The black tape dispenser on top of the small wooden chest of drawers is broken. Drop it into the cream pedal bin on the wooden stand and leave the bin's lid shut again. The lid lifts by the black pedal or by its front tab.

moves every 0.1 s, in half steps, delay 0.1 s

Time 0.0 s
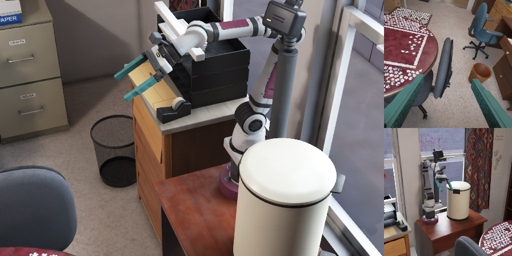C537 R454712570419553475463487592080

hold
R511502491501494498500
R529502479504486498500
R554504465508474496500
R577508449513460492500
R592510440514452490500
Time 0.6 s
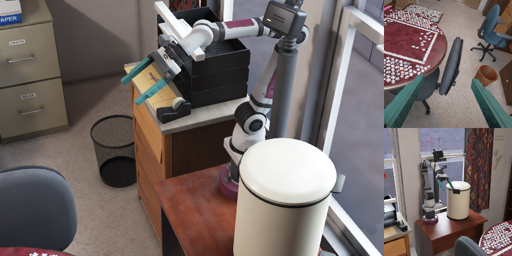C537 R463713565424556466450484585080

R597512439511450491500
R599512440511448491500
R599512443511446491500
R600510446510446490500
R599512450510446490500
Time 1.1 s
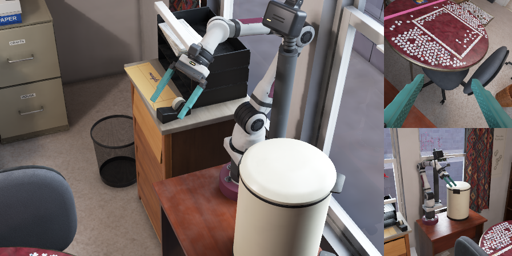C537 R488716549449566444417480552080

R601512454509446491500
R602512457506446492500
R601512461506444492500
R603512465506444492500
R602512469503446492500
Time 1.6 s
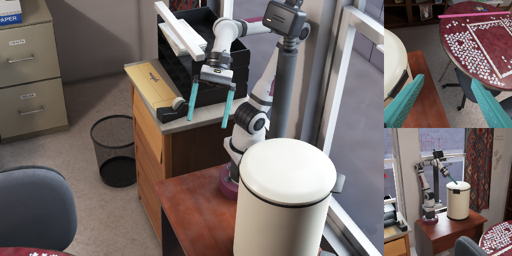C537 R515719538484572433402484505080

R601512471503446492500
R599510474503446492500
R599510477503444492500
R598510479501446491500
R596510482501446491500
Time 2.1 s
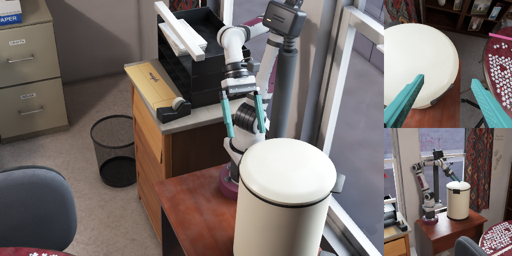C537 R542722531521574436410489458080

R595510484501446491500
R594510485501446491500
R592510487501446491500
R590510487501446491500
R586510490501448491500
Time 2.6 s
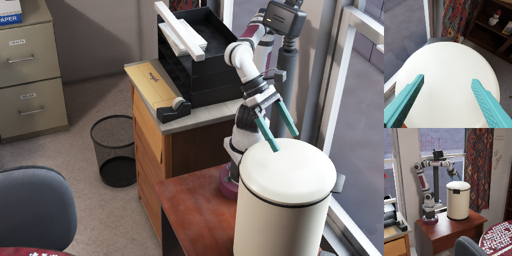C537 R566724527552573456440495420080

R582510492500448490500
R576512493501448488500
R571514494501448488500
R559516495500448490500
R547516499500450490500
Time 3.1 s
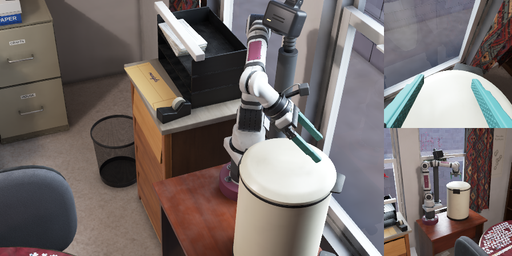C537 R587728525572568488483499401080

R532514500501458491500
R516512502502468494500
R506508502501482496500
hold
hold
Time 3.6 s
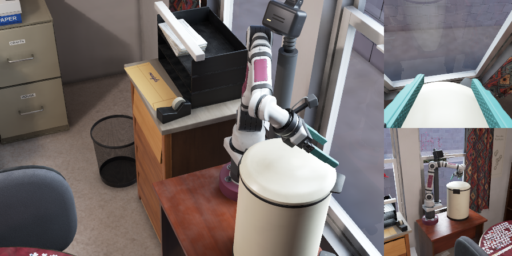C537 R593731526576564510513500401080

R500502500
R500512500
R500522500
R500528500500498500500
R497528500
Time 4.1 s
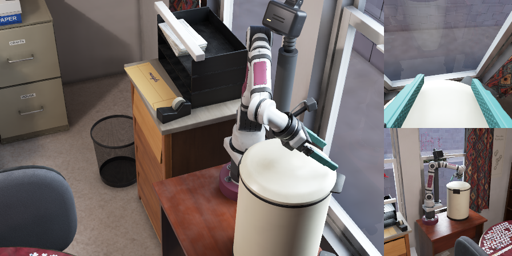C537 R593734526576564510513500401080

R486516502500498500500
R472506505500494500500
R452506505499490502500
R438506508498488503500
R435506508499486504500
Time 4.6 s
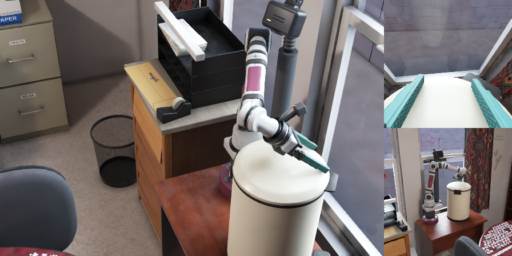C537 R586736527577563514518500402080

R435506508499486504500
R435506508499486504500
R435506508499486504500
R434508507499488504500
R435508508499488504500
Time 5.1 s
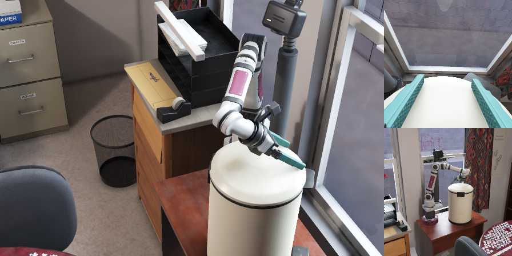C537 R570736530574563524531500405080

R447508506499490504500
R459506506499492504500
R474492502
R487474501
R497462500
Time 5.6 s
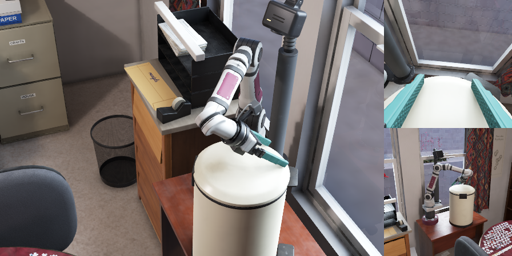C537 R559735531572564529537500407080

R500462500
R501476498
hold
hold
hold
R502500501496504502500
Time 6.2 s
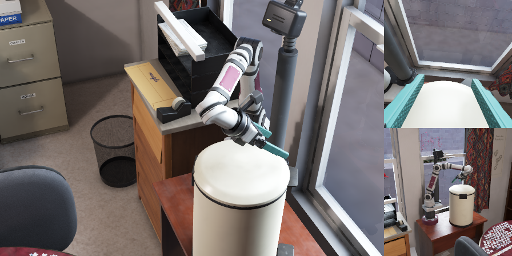C537 R559728531571564529537500407080

R504500501490510503500
R510500500485518504500
R514502498480524508500
R515504496477528508500
R515504493477530508500
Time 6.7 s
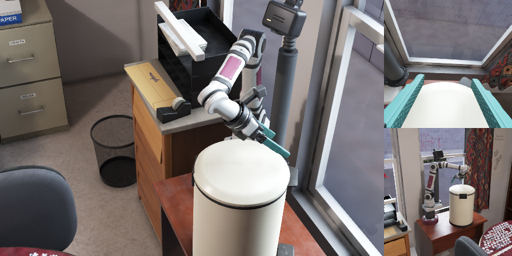C537 R561729531571569513526491404080

R515504493477530508500
R513506495477528508500
R513506495477528508500
R513506495478530507500
R513506495477530505500
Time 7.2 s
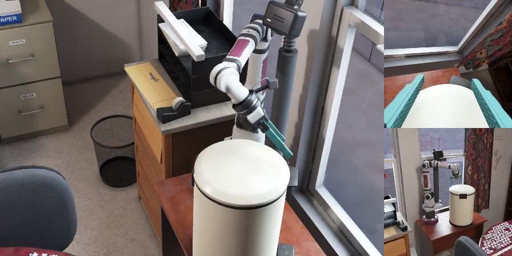C537 R565730529565573479501471404080

R512506494475528507500
R509504491475528507500
R506504492477528505500
R503506492477528505500
R501506491475528504500
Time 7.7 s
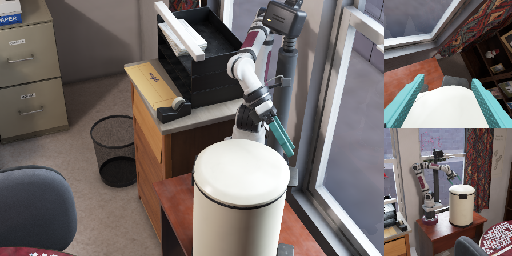C537 R568732527551568447478451416080

R498506489474526506500
R495506487475524504500
R492506487480520503500
R493502490485514504500
hold
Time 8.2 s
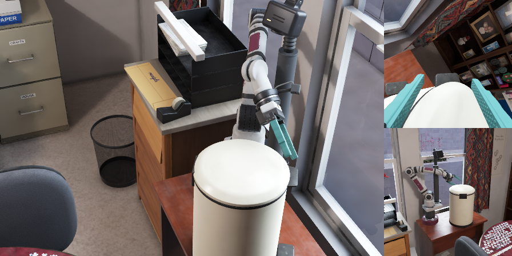C537 R568734524534555424463433436080

R500500497
R498502499500500500500
R500500500
R500502497
R502510484
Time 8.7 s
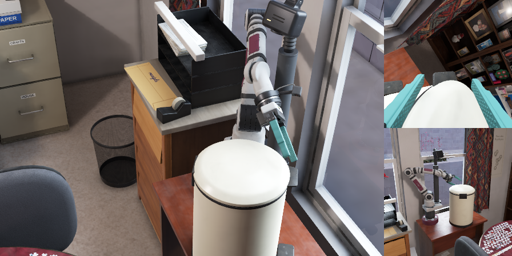C537 R567734523531552421462431439080

R503520468500502500500
R504524456
R504516456
R501490474497502498500
R497464490495502494500
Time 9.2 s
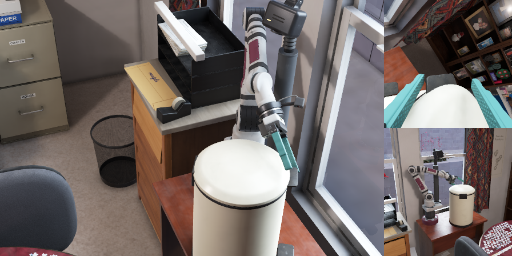C537 R568738515531553421461431439080

R493440500493504490500
R489426502492504487500
R479410505490504486500
R469398505489506485500
R457394506489508485500
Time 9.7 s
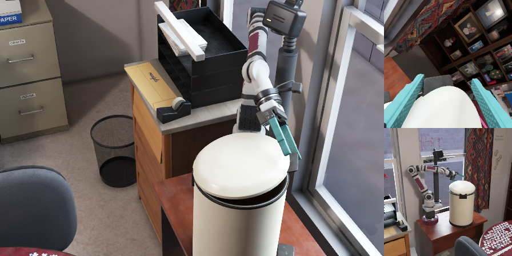C537 R566722515533545417453432444080

R447398506492508484500
R437402507493508485500
R429408506494508488500
R421416508495508489500
R414424510497508490500
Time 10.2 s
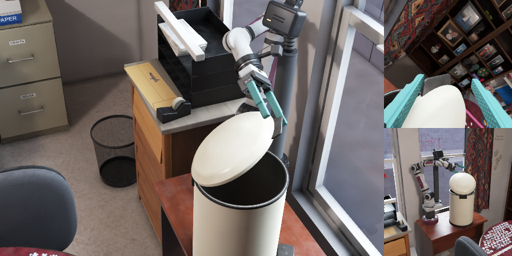C537 R551696517533536413441436451080

R409432511496506492500
R403440512495506494500
R399450515495506494500
R396458515496504495500
R396470515496504495500
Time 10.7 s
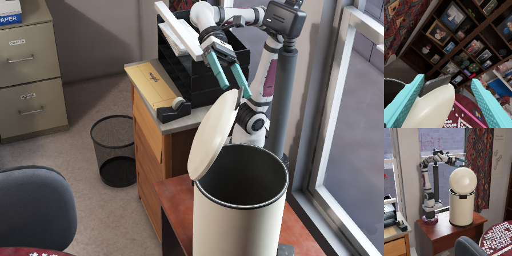C537 R526679521531532411434440455080

R401482516
R420492512497502498500
R441496510
R469498505
R490500500
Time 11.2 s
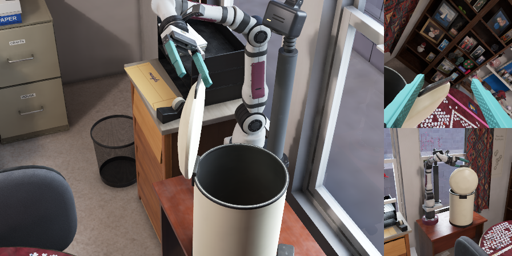C537 R504675524531530410431442457080

hold
hold
R502492511505500503500
R502486526510500510500
R501492547517498517500
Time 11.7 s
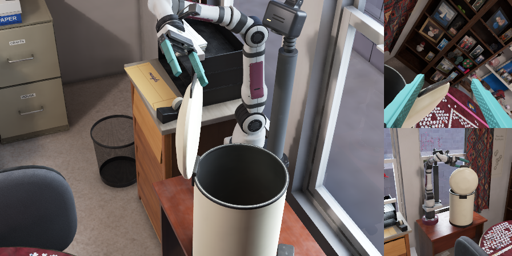C537 R503674525531531410432441456080

R500504569524498522500
R497526581527498524500
R492550585529496525500
R487572581529494525500
R481586575527490524500
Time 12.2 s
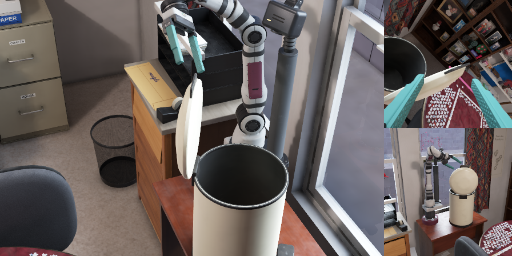C537 R502678544523554419444439443080

R481594572527488521500
R481594572529486518500
R481594575528484515500
R483592576528482512500
R483588579528480512500
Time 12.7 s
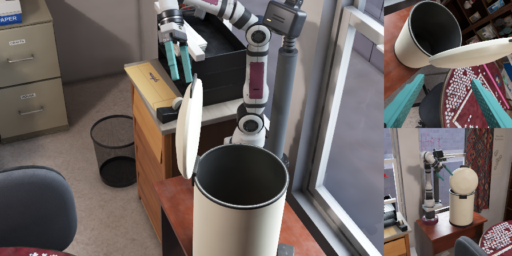C537 R497702563519574436462445425080

R483584583527478510500
R483582586526476508500
R484580589527474507500
R484576592527474504500
R485574594525474503500
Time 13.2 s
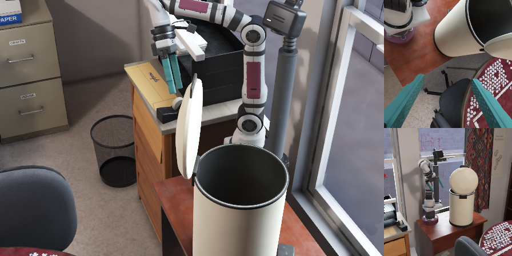C537 R492724585523588458483461409080

R486572596525474503500
R486570596525474503500
R485570594525472503500
R485568597524472500500
R485568597524472500500
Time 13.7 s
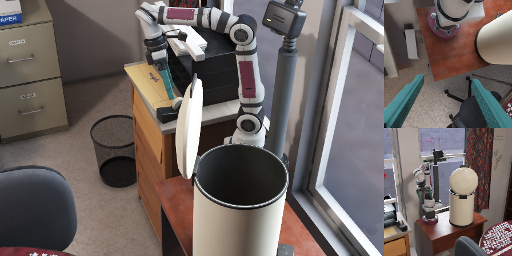C537 R488743610528594483506480402080

R486566596523472499500
R486566596524470497500
R486568596524470497500
R489570595524470497500
R491570592524470497500
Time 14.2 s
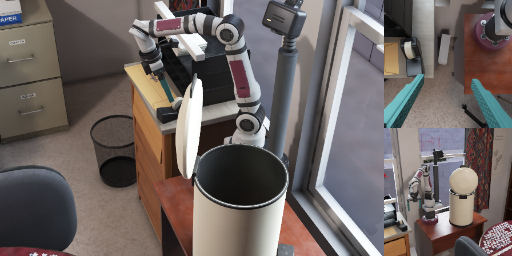C537 R485761636532594509531499405080

R496572583524468497500
R502570573522470496500
R506558551517474497500
R506542529511482498500
R505522513507490500500
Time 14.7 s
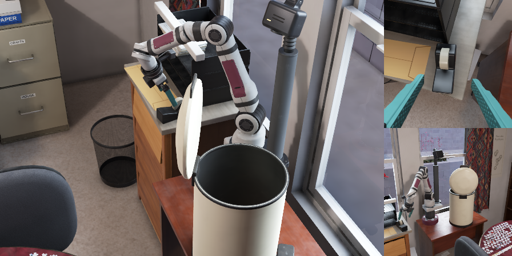C537 R485779656530589534554513417080

hold
R500500500
hold
R499504502
R504516508
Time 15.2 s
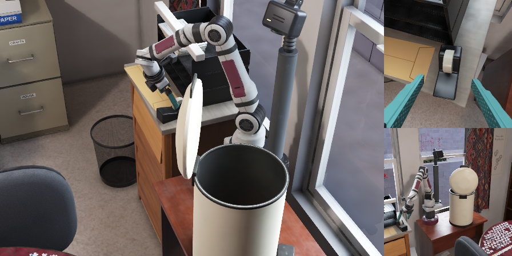C537 R485782658528588538558516420080

R512532514
R517548522
R519558525501500498500
R518554523
R515544518500500500500
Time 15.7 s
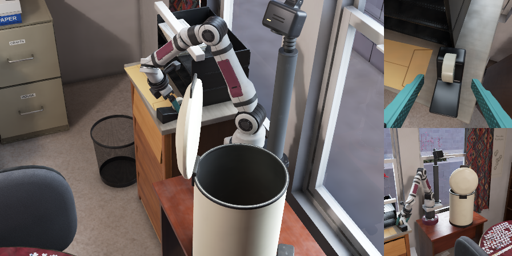C537 R489793663529588538558515420080

R511532515
R507522510
R504512505
hold
hold
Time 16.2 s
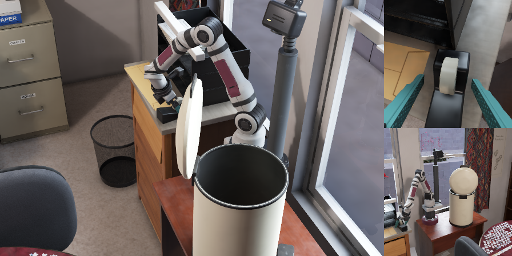C537 R491800666529588538558515420080

R500498500500500500460
R500500500500500500460
R500500500500500500460
R500500500500500500460
R500500500500500500460
R500500500500500500490
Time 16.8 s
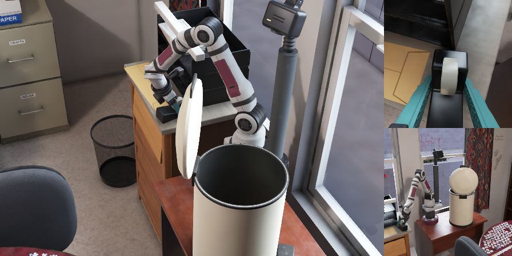C537 R491800666529588538558515420049

R500500500500500500490
R500500500500500500490
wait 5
R499482494499502502500
R502462484495504504500
R505442462492506504500
R509432438490508503500
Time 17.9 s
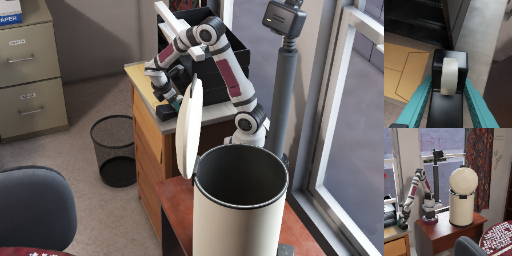C537 R491796664528589536557514419049

R517430421488508504500
R522436413486508502500
R526440408487510501500
R529444408489510502500
R529444408489508502500
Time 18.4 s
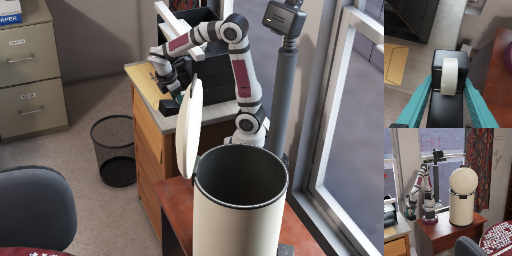C537 R496779644527593525550508414049

R531446407487508501500
R532446405486508502500
R534446407486508502500
R537448409487508501500
R539448407487508501500
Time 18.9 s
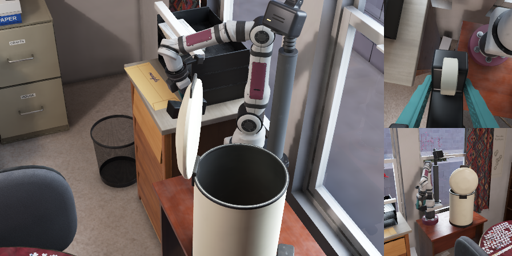C537 R504764619525596514544501410049

R540448408488508504500
R542448410488508504500
R545448409486508502500
R548448411484506501500
R551448414484506501500
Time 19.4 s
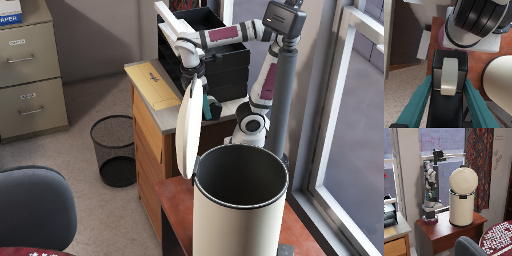C537 R515751595522597503538494408049

R554448413486506500500
R556450414486506500500
R556450414483506500500
R555450412483506500500
R550452408483506500500
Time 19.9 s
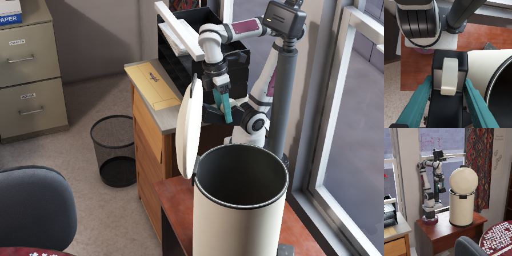C537 R529737572520598490534484407049

R539460403482506502500
R527468396480506501500
R516488391480508503500
R508510391481508506500
R505536399483506507500
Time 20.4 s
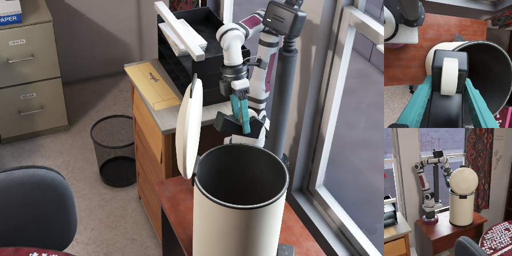C537 R538729546516596476530472409049

R502556411484506508500
R501572425484506508500
R501584437486506510500
R500590451488506511500
R501588464488504511500
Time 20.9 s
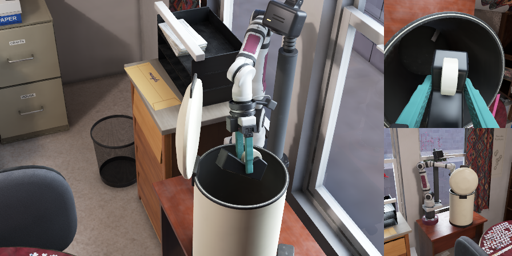C537 R538746523506593464528463411049

R501570481490504507500
R500550493494504505500
R498526499
hold
hold
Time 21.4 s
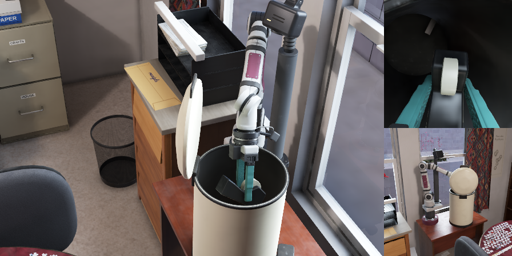C537 R538763518499590457527459413049

hold
R500500500500500500523
hold
hold
hold
hold
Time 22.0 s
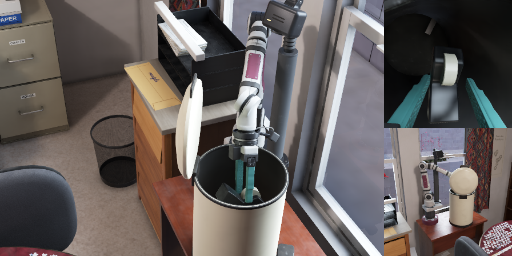C537 R538763518499590457527459413068

hold
R500490500498502499500
R501472498496506495500
R500446500491512489500
R497420505487518484500
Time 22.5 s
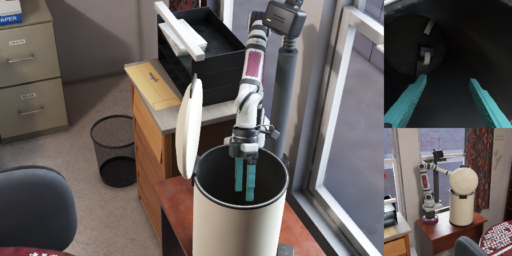C537 R538760518500590456525457413072

R493402507484522481500
R490396510483526478500
R488396514483526478500
R487394515483524478500
R484394516483524478500
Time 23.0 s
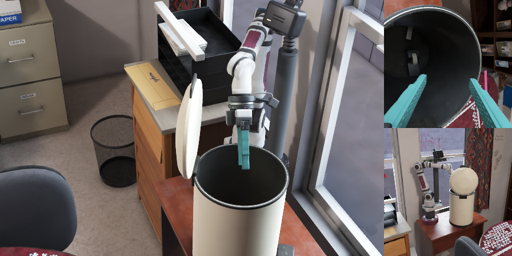C537 R536735520504582443498443418072

R480396518485526477500
R476398517483526476500
R472398515482524477500
R470402515482524477500
R465404515482524477500
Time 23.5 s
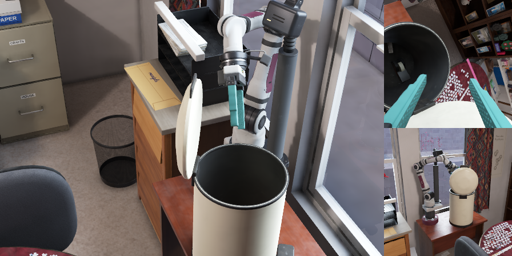C537 R531707525506571430468435431072

R461406514485524477500
R458410514485524477500
R454420514483524476500
R448430515483524476500
R444444514486524475500
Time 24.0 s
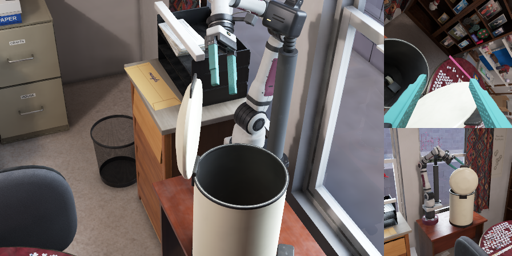C537 R521682529504558419441436451072

R441460515487526474500
R445474512488524472500
R453486511488522472500
R467494506490518476500
R482498502493514483500
